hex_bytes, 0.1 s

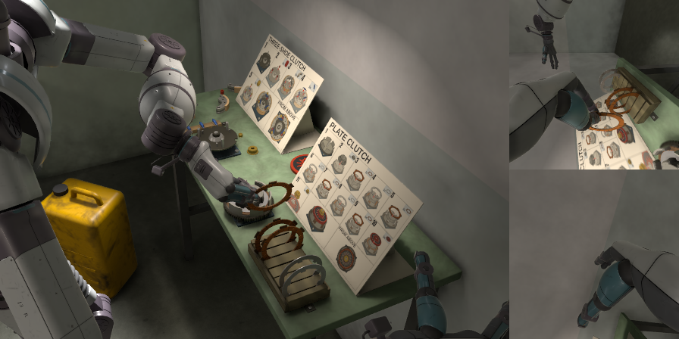R 314 597 505, 44 -11 89, 88 24 -40, 119, tips 21 -14 152, 30 130 154, 6 130 155. L -5 788 942, 76 58 30, -38 2 92, 0, tips 21 -49 153, 25 -65 155, 9 -54 80. Camera 1827, 0 61 80, 100 0 0

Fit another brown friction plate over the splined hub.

80080080180080080000080080080080080080080080080082685D80B7B57D18D3FFF800800800800800800800800800
